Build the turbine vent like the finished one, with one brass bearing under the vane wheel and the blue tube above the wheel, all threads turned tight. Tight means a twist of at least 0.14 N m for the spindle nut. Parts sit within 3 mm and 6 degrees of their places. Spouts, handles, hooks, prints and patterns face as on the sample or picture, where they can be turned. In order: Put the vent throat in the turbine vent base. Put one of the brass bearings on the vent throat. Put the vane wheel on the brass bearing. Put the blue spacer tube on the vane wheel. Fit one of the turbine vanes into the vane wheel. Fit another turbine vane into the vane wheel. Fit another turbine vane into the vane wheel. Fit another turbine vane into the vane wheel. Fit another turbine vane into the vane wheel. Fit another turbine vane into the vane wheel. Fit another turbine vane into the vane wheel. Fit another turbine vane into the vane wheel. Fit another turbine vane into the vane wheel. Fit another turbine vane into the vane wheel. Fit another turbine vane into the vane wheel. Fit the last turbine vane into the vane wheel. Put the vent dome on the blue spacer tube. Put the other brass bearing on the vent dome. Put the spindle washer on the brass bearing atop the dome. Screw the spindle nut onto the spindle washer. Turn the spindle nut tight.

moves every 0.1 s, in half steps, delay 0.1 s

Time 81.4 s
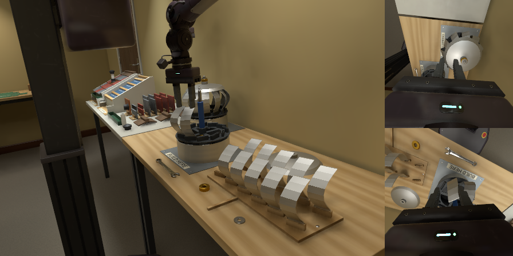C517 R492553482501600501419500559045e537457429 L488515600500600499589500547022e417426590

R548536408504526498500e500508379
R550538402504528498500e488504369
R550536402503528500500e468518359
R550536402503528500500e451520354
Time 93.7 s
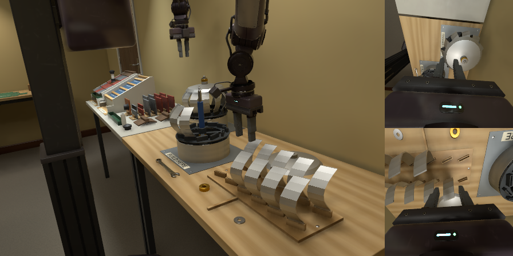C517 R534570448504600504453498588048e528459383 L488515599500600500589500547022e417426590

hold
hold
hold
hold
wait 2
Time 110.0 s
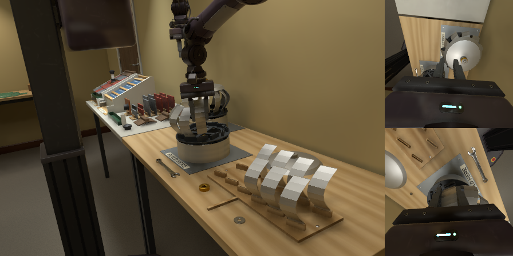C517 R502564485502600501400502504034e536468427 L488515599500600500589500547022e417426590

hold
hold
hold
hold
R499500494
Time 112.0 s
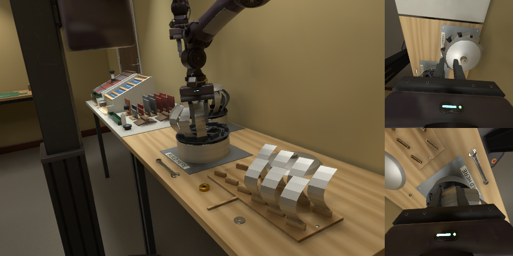C517 R501567485503600500400503503034e536469427 L488515599500600499589500547022e417426590

R500510497
R500510497
R500508497
R500508497
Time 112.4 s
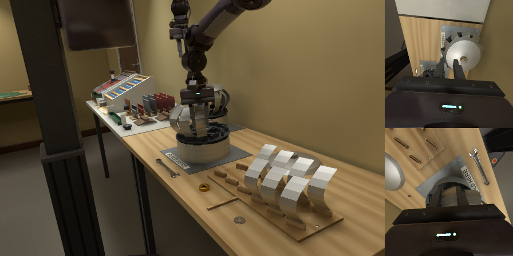C517 R501569485503600500400503503034e536471427 L488515599500600499589500547022e417426590

hold
hold
hold
R491500498500508500500
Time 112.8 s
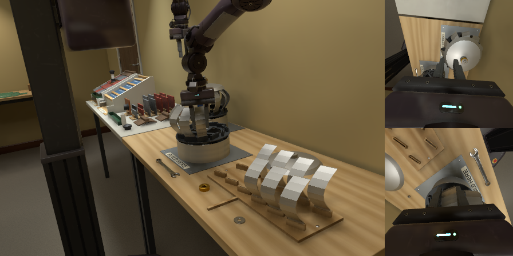C517 R501570485503600500400503503034e536471427 L488515599500600499589500547022e417426590

R482500501502518501500e497504510
R473500502502526501500e497506513
R469498504502530501500
R468498506500532500500
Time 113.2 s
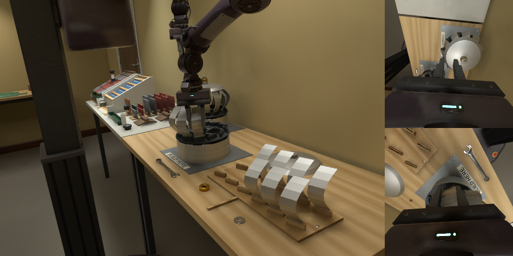C517 R497570486503600501402502521034e535473430 L488515599500600500589500547022e417426590

R467500507500532500500
R470500510500532500500
R471498511502532501500
R475498509502528501500e496498525
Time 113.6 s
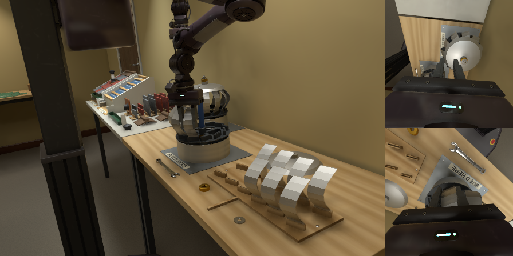C517 R490570488503600500411503545034e533477435 L488515599500600499588500547022e417426590

R481500508502520501510e498484529
R490500503500510500508e499488517
R496498499500504500500e501494506
Re501500498
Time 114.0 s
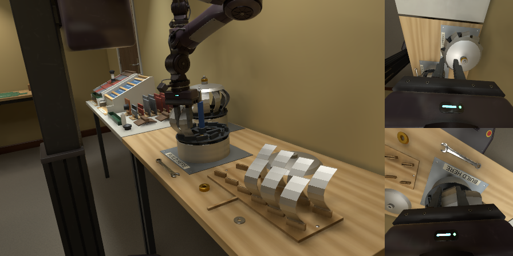C517 R487570489503600499416503553034e532475440 L488515600500600499589500547022e417426590

hold
hold
R500500497
hold
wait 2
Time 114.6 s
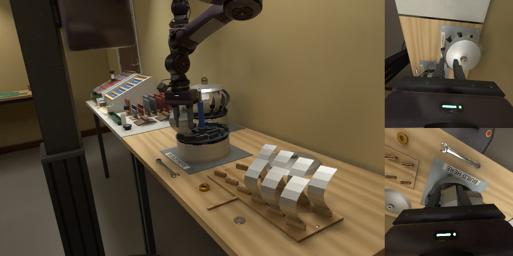C517 R487570489502600500415502553042e532475439 L488515599500600499589500547022e417426590

R500486497500500500503
R500470497
R500448497e510450510
R498430496e512416520
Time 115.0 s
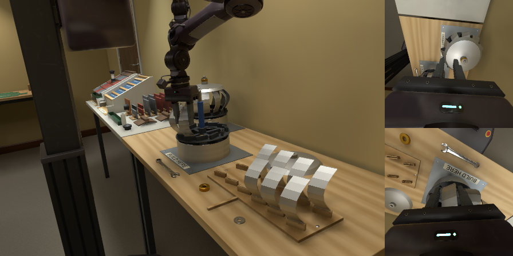C517 R488564489502600500415502553045e534470440 L488515599500600500589500547022e417426590

R497430498e507412521
R501442496e504420511
R511464486500504500500e506450489
R522486472501506498503e513480464
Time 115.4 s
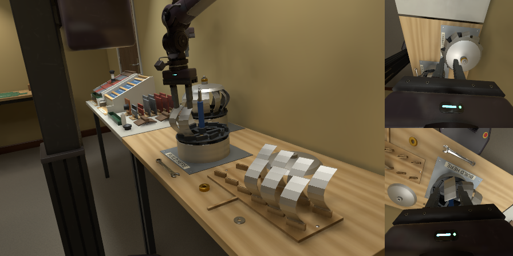C517 R488552488503600499416503554045e535454442 L488516600500600499588501547022e417426590

R543500455503512500500e516492434
R559512437503516500500e517498407
R570520425503520500500e511502387
R575526419503522500500e500500376
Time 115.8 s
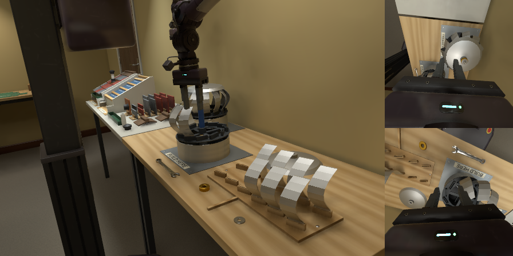C517 R501554476503600501423502564048e538452422 L489515599500600500589500546022e417426590

R578532416503522500500
R578534416503522500500
R578534416503522500500e466522375
R578532416503522500500
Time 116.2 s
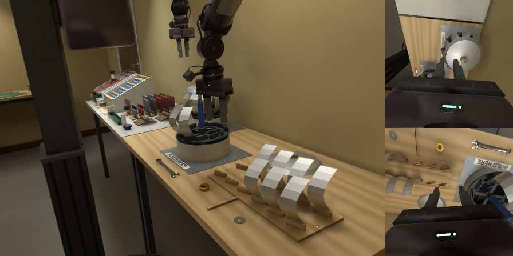C517 R518561458503600503435500576048e533455394 L488515599500600499588501547022e417426590

R581532416503522500500
R578530419503522500500
R568528429503520500500
R557522440501516498500
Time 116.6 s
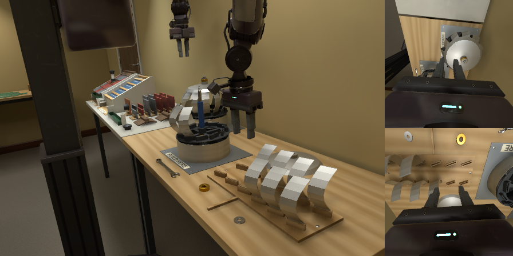C517 R535568441503600505448498586048e523457376 L488515599500600500589500547022e417426590

R539514459501510498500e483508479
R523508477501506498500e490508487
R509502489
R500500497500502500500
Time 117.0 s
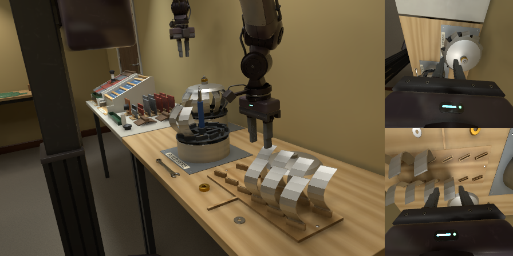C517 R542571434504600505453498588048e520458372 L489515599500600500589500547022e417426590

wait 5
R497498500
hold
R497498500
hold
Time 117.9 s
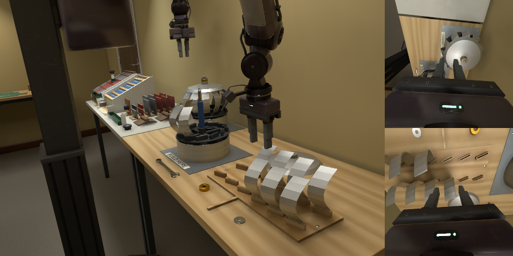C517 R541571435504600505453498588048e520458372 L488515599500600500589500547022e417426590

hold
R497508500
R497520500
R499540502
R500556503
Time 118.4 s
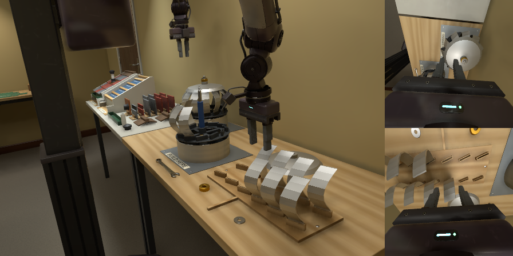C517 R541574435504600505453498588048e522460375 L488515599500600500589500547022e417426590

R502562501498500499500
R502558501498500499474
R500544503
R499526502e511510519
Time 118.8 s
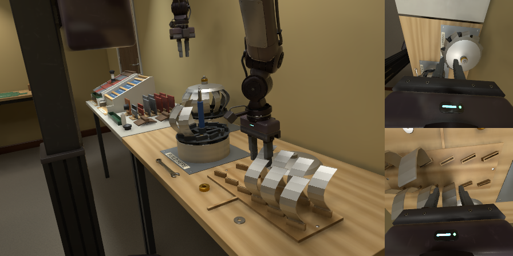C517 R542587435504600504453499588048e525466381 L489515599500600500589500547022e417426590

R498510499e507504513
Re504500505
hold
hold
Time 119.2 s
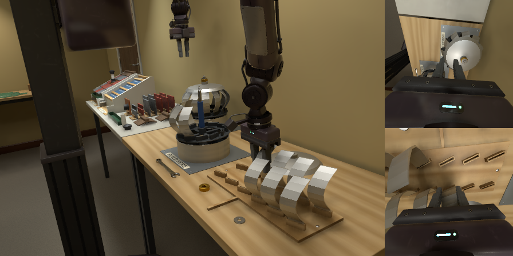C517 R542590435504600504453498588034e526466382 L488515599500600500588500547022e417426590

hold
R498486499
R497472500
R494464501500498500500
R491462505500494500500
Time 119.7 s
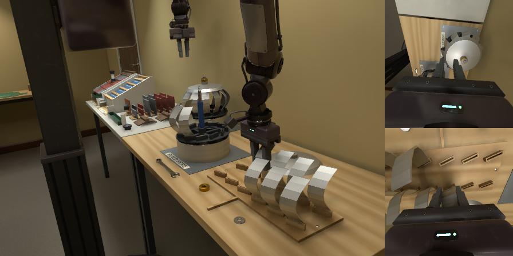C517 R542586436504600504453498588034e525464379 L489515599500600500589501547022e417426590

R478466518500486500500
R462470536498474499500
R443468557496462499500e526492538
R429460572494452498500e534494557
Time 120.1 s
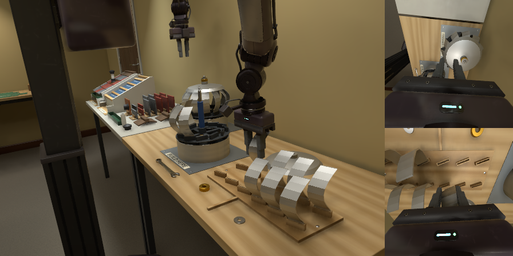C517 R535579441504600504441499580034e527462382 L488515599500600500589500547022e417426590

R422456578494444498500e539492571
R418454580496442499500
R416454582494444501500
R418454580494444501500
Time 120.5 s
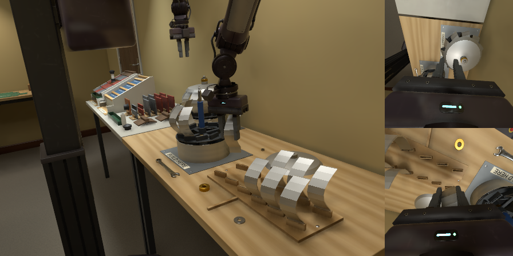C517 R518569459504600502413503549034e535461400 L488515599500600500589501547022e417426590

R423456577494446501500e524488620
R432462571496452499500e513486617
R451482566497464500500e502498598
R469502560499478502500e496508578
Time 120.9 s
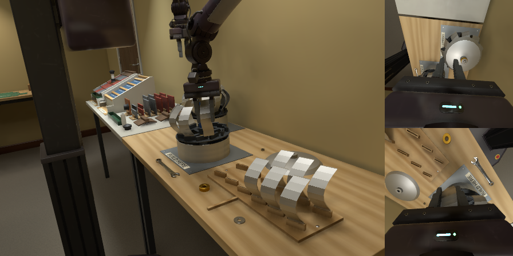C517 R503561476504600499401504512034e538459424 L488515599500600500589500547022e417426590

R487510546
R499512527
R501508511
hold
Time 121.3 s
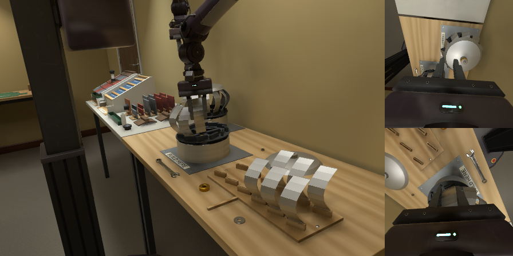C517 R501563485504600499400504506034e537461432 L488515599500600499589500547022e417426590

hold
hold
hold
hold
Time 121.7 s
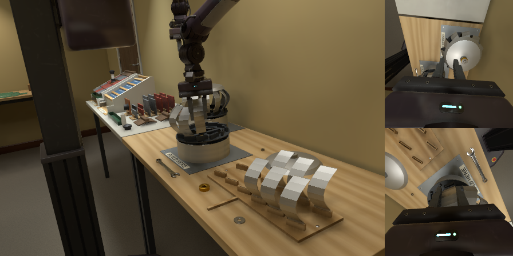C517 R501563485504600499400504506034e537461432 L488515599500600500589500547022e417426590

hold
R501500496
R501500496
hold
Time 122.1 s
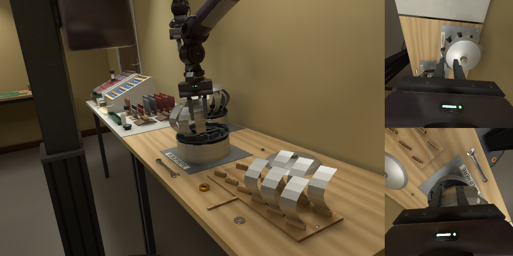C517 R501563485504600499400504506034e537461432 L488515599500600499588500547022e417426590

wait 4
R500500497500498500500
R499504494
R498508493
R498510496
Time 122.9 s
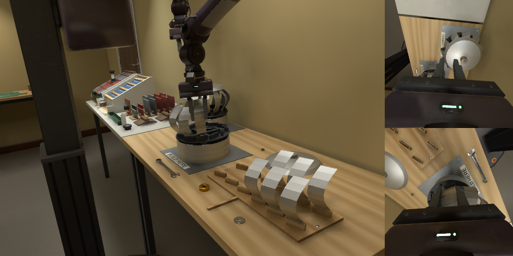C517 R501564485504600499400504505034e537462432 L488515599500600499589500547022e417426590

R500510497
R500508497
R500508497
R500510497
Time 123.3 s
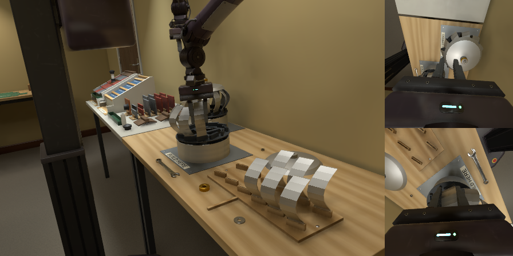C517 R501566485504600499400504505034e536463432 L488515599500600499589500547022e417426590

R500510497498500499500
R500510497
R498510496500500500500
R498508496
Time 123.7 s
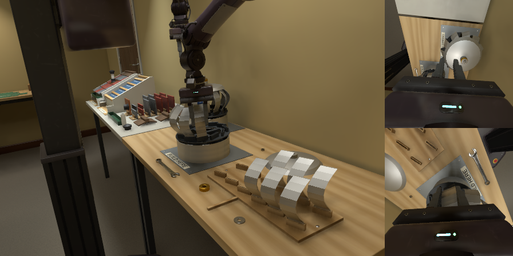C517 R501569485504600499400504505034e536465433 L488515599500600499589500547022e417426590

R500506497
hold
hold
hold
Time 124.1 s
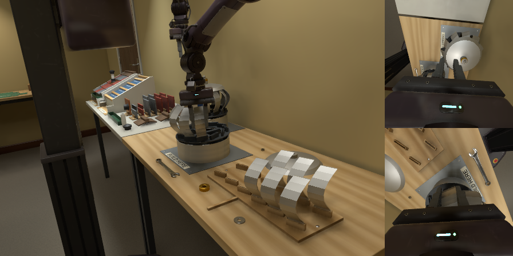C517 R501570485504600499400504505034e536465433 L488515599500600499589500547022e417426590

R491498498500508500500
R483498499500518500500
R474498500500524500500
R470498502499528502500
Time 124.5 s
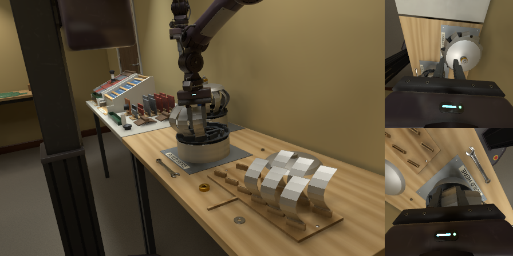C517 R498570485504600498401504516034e535467434 L488515599500600500589500547022e417426590

R469498507499532502500
R469498507502532501500e492512519
R471498508502532501500e494510518
R473498509500530500500
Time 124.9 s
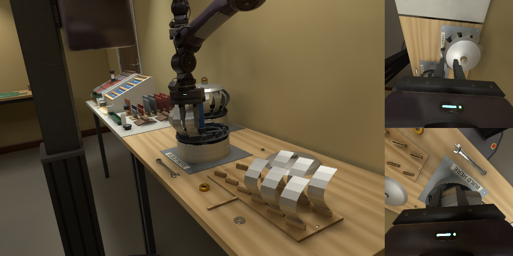C517 R491570487502600497408503540034e534470438 L488515599500600499588500547022e417426590

R475498509500526500500
R482500507500520500510
R490500503500510500508
hold
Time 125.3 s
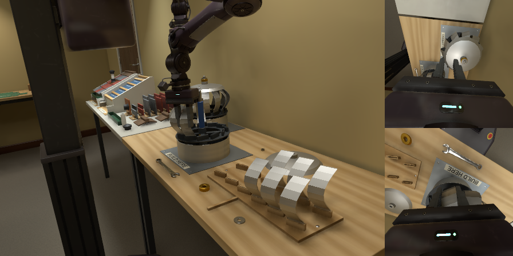C517 R488570489503600496415504553034e532473442 L488515599500600499589500547022e417426590

R497498498502500501500
hold
hold
R500500497
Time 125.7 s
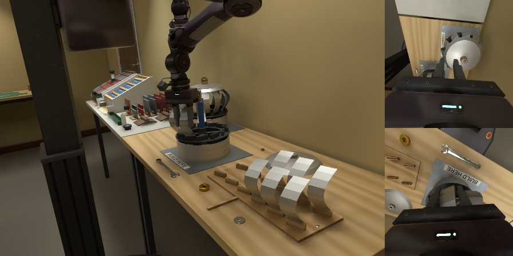C517 R488570489502600497415503553042e532473442 L488515599500600499589500547022e417426590

hold
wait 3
R500486497500500500503
R500470497
R500448497e507450511
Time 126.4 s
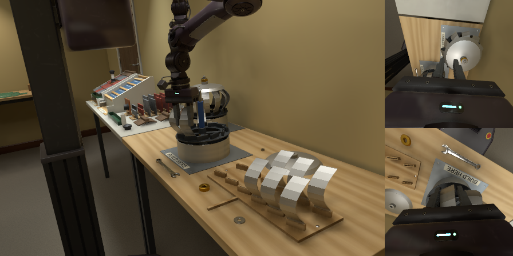C517 R488567489502600497415503553042e533471441 L488515599500600499589500547022e417426590

R498430499e508420519
R498428499e507416513
R499442494e504428508
R505466484500502500500e502446494 Le508500499
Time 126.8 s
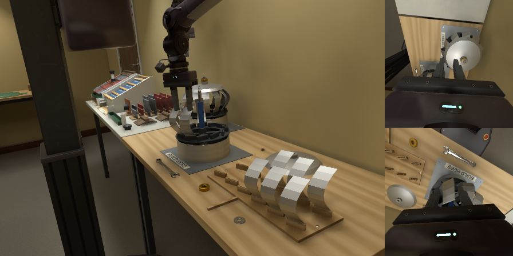C517 R488552489502600497415503553045e534454444 L488515600500600499588500547022e417426590

R513490470500506500500e508474473
R525506448503510500503e513494447
R538516428503512500500
R546522411503516500500
